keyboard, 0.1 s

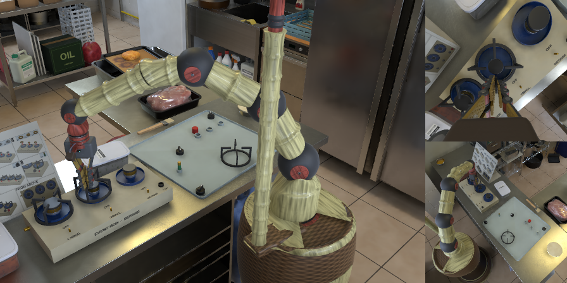R -422 927 1175, 0 100 0, 100 0 -7, 5. Camera 1960, 0 54 84, 100 -1 0

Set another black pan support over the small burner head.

> f3 x5
